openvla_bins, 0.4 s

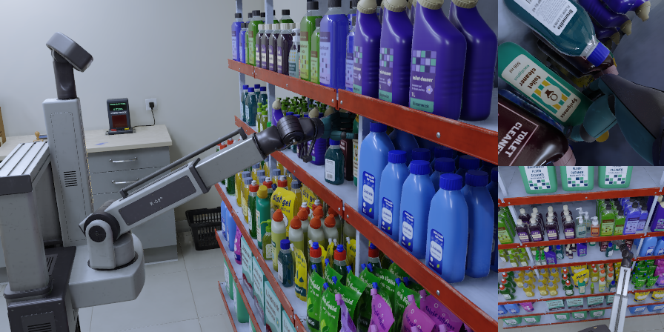R 343 -101 1515, 96 10 -25, 26 -27 93, 59, tips 18 7 123, 21 83 123, 4 81 123, -13 79 119, -28 76 108. Base. Camera 832, -4 -96 -27

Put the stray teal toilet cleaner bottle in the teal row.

86 124 124 125 139 136 122 127 128 128 128 128 128 128 128 128 128 128 128 128 128 128 128 128 128
